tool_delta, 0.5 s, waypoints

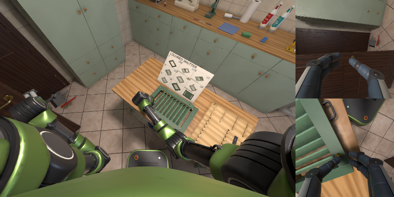R 9 852 394, 0 100 1, -85 1 -53, 19, tips 0 -18 145, 12 18 147, -12 18 146. L -582 509 303, -71 26 66, 16 96 -21, 20, tips 0 19 146, 12 -18 147, -12 -18 147. Base. Camera 931, 0 87 49, 100 0 0

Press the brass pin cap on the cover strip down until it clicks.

R501502519499500500503t500497502i500500500m500500499 L500500499500500500499t500500500i500500500m500500500 B500500500
